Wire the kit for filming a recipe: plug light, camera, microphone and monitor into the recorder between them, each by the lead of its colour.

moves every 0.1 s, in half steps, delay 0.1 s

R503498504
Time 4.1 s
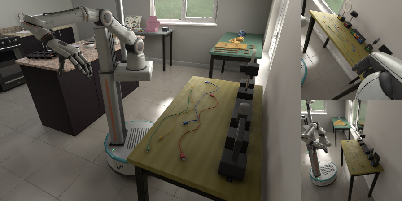C529 R394593498500600500600500493136t521485675i530648677m506649678r482650673l460647646e426532577

Ri499500500m500498500
Ri497500500m500473498r500485502l500497502
Ri494500500m501437479r501441491l502469509
Ri493500499m502423446r502416458l509424494
Rm503445439r503430424l510414454
Rm502477457r502469435l506446436
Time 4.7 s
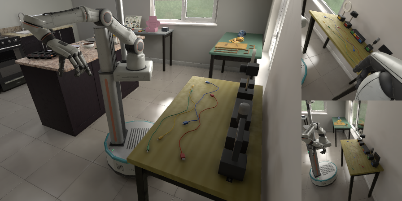C529 R394593498500600500600500493104t521484675i523646677m507573640r484573646l466588650e426532577

Rm501495484r501494470l501486452
Rm500499491r501500497l500501478
Rm500500493r501500497
Rr500500497l501501496 B500497500
Rr500500497l501501498 B499488500
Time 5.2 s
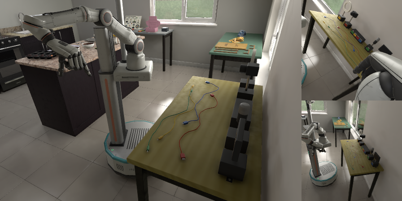C529 R394593498500600500600500493097t521484675i522643678m509562606r486557597l469555586e426532577

R503500499r500500497 B497475500
B496463500
B495453500
B494446500
B493441501
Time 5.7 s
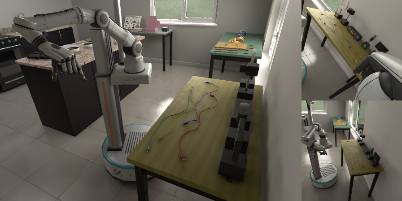C529 R391593477500600500600500493097t521484675i522643678m509562605r486557594l470556585e422532555

B493438501
B494438500
B494440500
B494444501
B495450501
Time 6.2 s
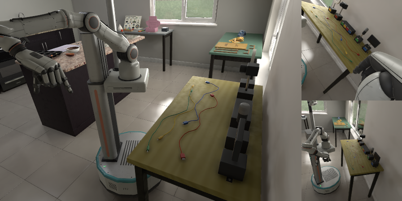C529 R386593446500600500600500493097t521484675i522643678m509562605r486557594l470556585e417532528

B496459500
B497470500
B498482500
hold
hold
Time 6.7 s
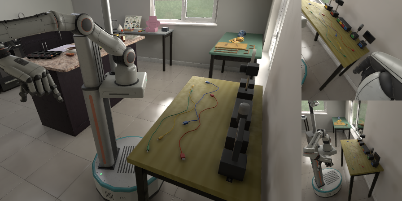C529 R383593429500600500600500493097t521484675i522643678m509562605r486557594l470556585e414532508

hold
hold
hold
hold
hold
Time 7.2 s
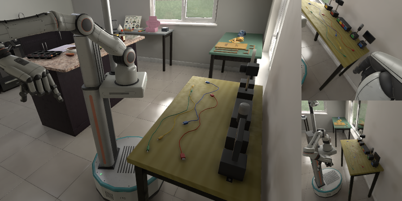C529 R383593429500600500600500493097t521484675i522643678m509562605r486557594l470556585e414532508

hold
R503502504
R504510502e498514499
R502520501e498526499
R503530504e498536499
R503538504e500542500
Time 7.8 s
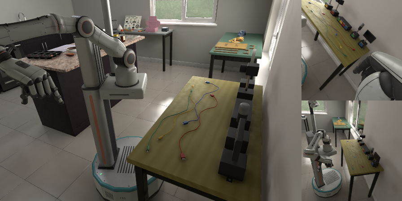C529 R383598429500600500600500493097t521484675i522643678m509562605r486557594l470556585e414537508

R503548504e498546499
R502554501e498544499
R504548502e498542499
R503540504e500542500
R503536504e500542500
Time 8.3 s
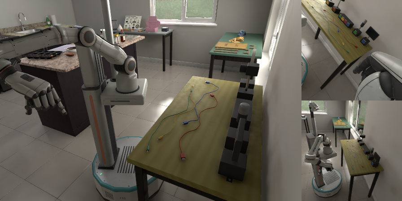C529 R383610429500600500600500493097t521484675i522643678m509562605r486557594l470556585e414546508

R503538504e498544499
R504540502e498544499
R502540501e498544499
R502540501e498542499
R503538504e498542499
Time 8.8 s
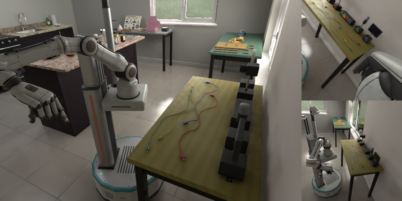C529 R383622429500600500600500493097t521484675i522643678m509562605r486557594l470556585e414558508

R503540504e500542500
R504538502e498542499
R502538501e498544499
R502538501e498542499
R503538504e498540499
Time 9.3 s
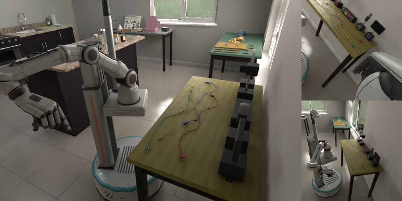C529 R383633429500600500600500493097t521484675i522643678m509562605r486557594l470556585e414569508

R503538504e500542500
R501534503e498544499
R502528501e498544499
R504520502e498532499
R504508502
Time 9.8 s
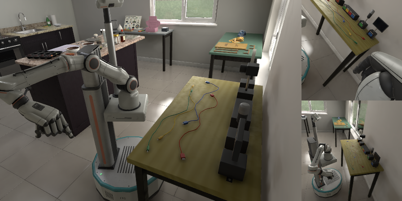C529 R383643430500600500600500493097t521484675i522643678m509562605r486557594l470556585e414581508

hold
hold
hold
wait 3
R504498500498500499500
R507496499496500498500
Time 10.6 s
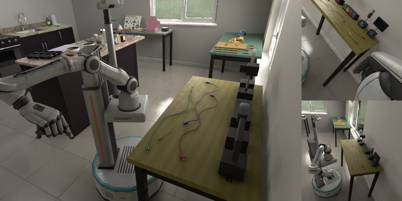C529 R383643429500600500600500493097t521484675i522643678m509562605r486557594l470556585e414582508

R509494495495502497500
R512494493494502495500
R516494490492502494500
R518492486490504493500
R520488485487504494500
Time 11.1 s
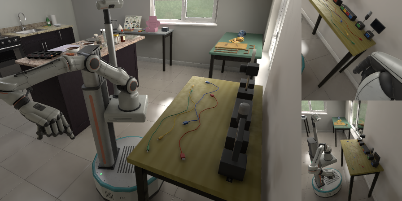C529 R386642426505600494600495492097t521484675i522643678m509562605r486557594l470556585e414580509

R521486483484504492500
R521482479482506492500
R522482477483506490500
R523482475480508491500
R521480474480510491500
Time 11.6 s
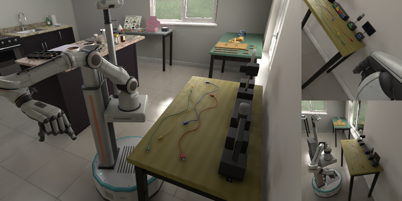C529 R391638420511597481598486488097t521484675i522643678m509562605r486557594l470556585e416577512

R520476472477510492500
R516474470475512493500
R514472471475514493500
R510470469475516493500
R504470469474518494500
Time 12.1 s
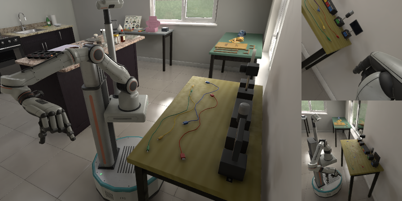C529 R396632411515590459595476482097t521484675i522643678m509562605r486557594l470556585e419571518

R498470471472520498500
R492472474471522500500
R486472478473524501500
R478474481475526502500
R474476485476530504500
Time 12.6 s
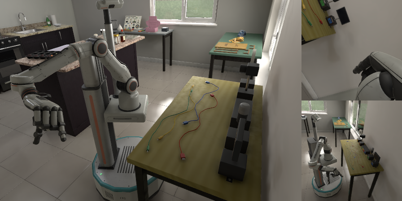C529 R393624401507577436590467470097t521484675i522643678m509562605r486557594l470556585e424564525

R468480489480532506500
R463482494481532509500
R459486498481534511500
R457488502485536513500
R456488504487536514500
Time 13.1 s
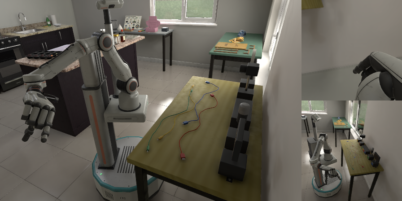C529 R382618397482563424580465452097t521484675i522643678m509562605r486557594l470556585e431558534

R458488505489534515500
R462488506492534518500
R469488505494534517500
R475490506497534516500
R479494508499532515500
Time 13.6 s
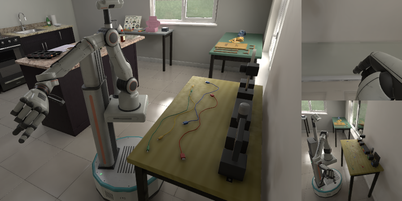C529 R368614398448551432563470429097t521484675i522643678m509562605r486557594l470556585e440554542

R487498509505530513500
R495504511508530511500
R505506513512528508500
R512516517515524505500
R520520518517522501500
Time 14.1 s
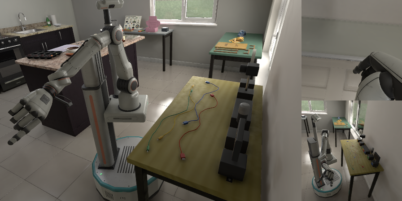C529 R363616401428549450546479413097t521484675i522643678m509562605r486557594l470556585e444553545

R530528521521518497500
R539532525524516491500
R547534527525514490500
R560540528526510486500
R571544529528508482500
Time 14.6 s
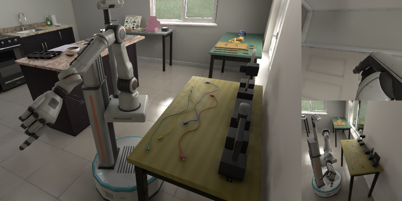C529 R371624408424560474530496405097t521484675i522643678m509562605r486557594l470556585e448552546

R578542528527504480500
R587538527527502475500
R596534527528498473500
R604530529528494473500
R609526531526492473500
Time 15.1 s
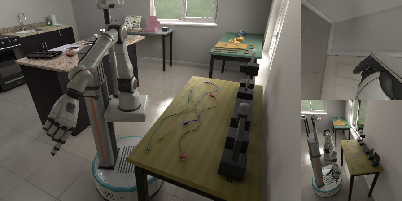C529 R394637417437578494528515405097t521484675i522643678m509562605r486557594l470556585e451552547

R614520531525490470500
R615514532523488469500
R617508533522486468500
R616502535522484468500
R614496534521484470500
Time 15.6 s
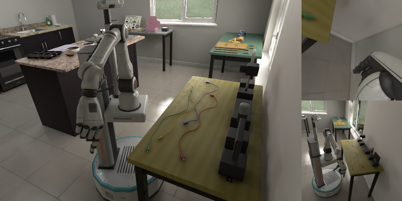C529 R429643427461592508546527416097t521484675i522643678m509562605r486557594l470556585e453552547

R614490534519482469500
R607484535517482468500
R603480535514482469500
R597478534514482471500
R590474534513482473500
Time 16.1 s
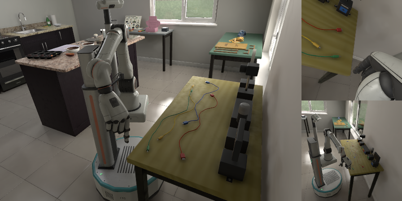C529 R461640437484597518568524431097t521484675i522643678m509562605r486557594l470556585e454552547

R584472533512484475500
R578470532510486474500
R569470528509486476500
R561470526508486479500
R554472525507488481500
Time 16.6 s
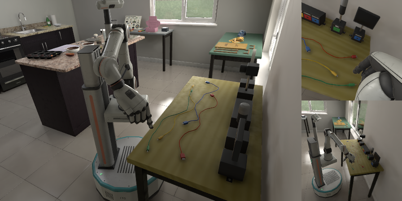C529 R482633445500597524581514443097t521484675i522643678m509562605r486557594l470556585e455552547

R547474522506490483500
R540478519505490485500
R533480515504492486500
R526482515503494488500
R521486512502496490500
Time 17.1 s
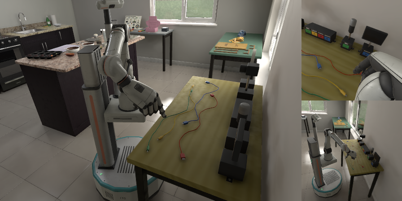C529 R495627451511595529588504453097t521484675i522643678m509562605r486557594l470556585e455552547

R514490509503498495500
R506494505501498498500
hold
hold
hold
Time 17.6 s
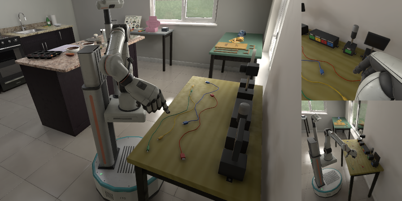C529 R499624453515594530590500455097t521484675i522643678m509562605r486557594l470556585e455552547

hold
hold
R501498503
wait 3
R512502517501498498500t500505501i500496500
R524506533501496498500t500511501i500491500
R538508551500494500500t500514501i500492499
R547508564503492499500t500513500i500494498
R555510576504490500500t500512500i500493499
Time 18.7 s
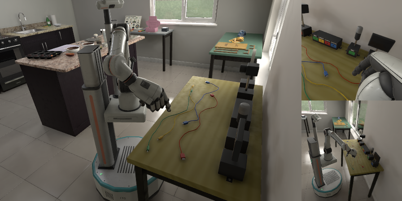C529 R504625460515594531591500458081t522495677i522633679m509562605r486557594l470556585e456551552

R558512583505488498500t500513500i500488500
R562514584505486498500t500513500i500487500
R562514584506484496500t500512500i500487500
R562514584506484496500t500510499i499487492
R562514584505482498500t500509494i500488486
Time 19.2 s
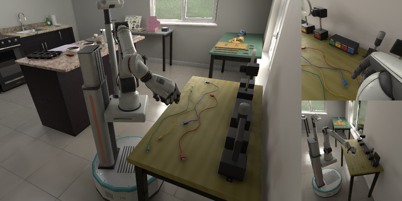C529 R520629482511592537595501469053t522515677i522617678m509562605r486557594l470556585e455550562

R562512584505482498500t500510486i502488480
R563514587505482498500t500508484i502490486
R562514584504482497500t500503492i501497493
R564514585502480496500t501505491i500498499
R564514585502480496500t501505494i500498500
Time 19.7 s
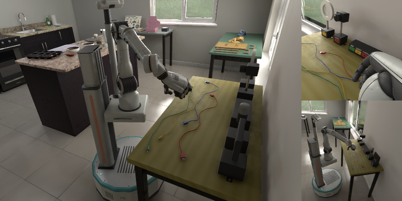C529 R537633505504591542599501487030t522529661i524598656m509562605r486557594l470556585e453551566

R563514587502480496500t501504494
R561516586501478498500t501502498
R562514584501478498500t501502500
R564514585502480496500t501503500
R564516585502480496500i500498499l500500499
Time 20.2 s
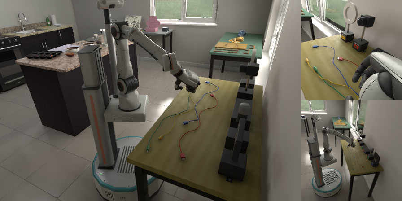C529 R556638531495591542599501510023t524535655i524597656m509562605r486557594l470556585e454550563

R564516585502478496500i500499500
R564516585501478498500
R562516584501480498500
R563516587502482496500
R563516587502482496500l500500501
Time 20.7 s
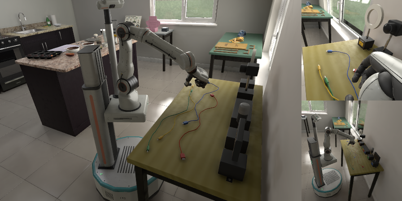C529 R572642552486591540596502529021t524537654i524596656m509562605r486557593l470556584e463551558

R563516587502480496500
R563518587502480496500
R562518584502482496500
R560518583502484496500
R559520585502484496500
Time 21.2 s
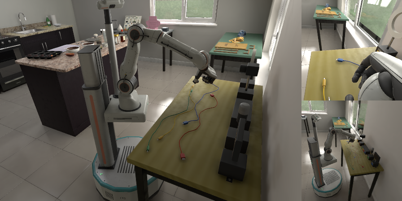C529 R590648578478591536587501549021t524537654i524596656m509562605r486557594l469556585e484556556

R560522588502486496500
R561524586504486497500
R559526585504488497500
R556528584501488498500
R547528575501490498500
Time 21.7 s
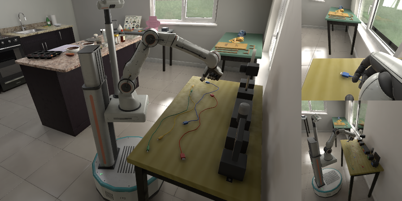C529 R607655602473591533579501561021t524537654i524596656m509562605r486557594l469556585e504565561

R537528562504494497500
R523526544504498497500
R511522527502498496500
R504512511
R499504502
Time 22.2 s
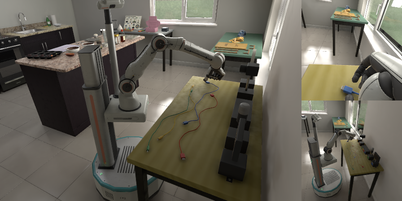C529 R614662615471591531575501566021t524537654i524596656m509562605r486557594l469556585e512571565

hold
hold
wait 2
R499498497
R498496495
hold
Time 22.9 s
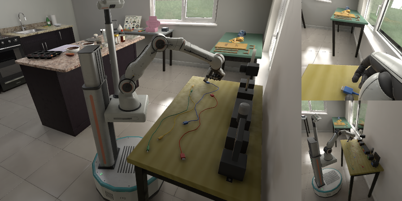C529 R614663616472591532575500566021t524537654i524596656m509562605r486557594l469556585e512571565

hold
hold
R497500501l501500500
R498504504t500504499i501496499m500500499r500501499l501500498
R499506506t500502500i500498500m500500501r500501500l501500500
R500508504t500503499i500497499m500501500l500500499
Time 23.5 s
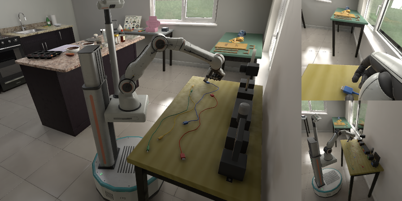C529 R614663616472591532575500566020t524537654i524595656m509562605r486557593l470556585e512571565

R498506504t501507498i501493497m500500497r500500497l500500497
R498506504t500499500i500499500m500500501r500500501l500499500
R498506504500502500500t500503499i501496499m500500499r500500499l500500499
R499508502t499498502i499503502m500500502r500500502l500500502
R498508499t500499501
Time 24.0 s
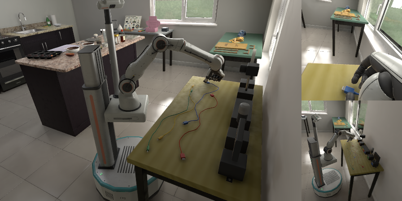C529 R614666617472591532576500565014t524541653i525591655m509561604r486557593l470555583e513572566

R498510499
R497508501
R497508501
R498508499
R498510499
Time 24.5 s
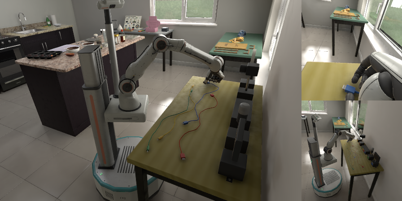C529 R614668618472591532576500565015t524541654i524593657m509561605r486557594l470556584e514573566

R498510499
R497508501
R498508499500502500500
R498510499
R498498499500500500500t500500501
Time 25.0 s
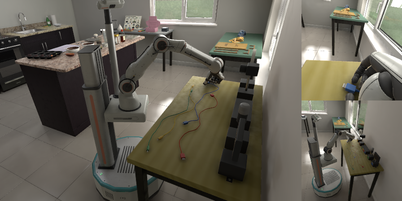C529 R614671618473591532576500564015t524540654i524592656m509561605r486557594l470556584e514573566

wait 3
Ri500500501
hold
Rt500505500i501496501
Ri501495500
Ri500495500
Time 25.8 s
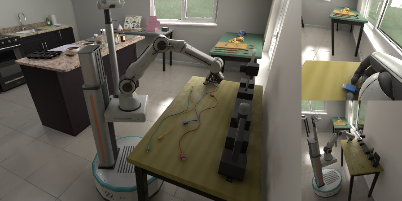C529 R614671618473591532576500565010t525544655i525589657m509561605r486557594l470556584e514573566

Rt500502500i500495500
Ri500495500
Rt500502500i501495500
Rt500503500i501495500
Rt499504500i500495500
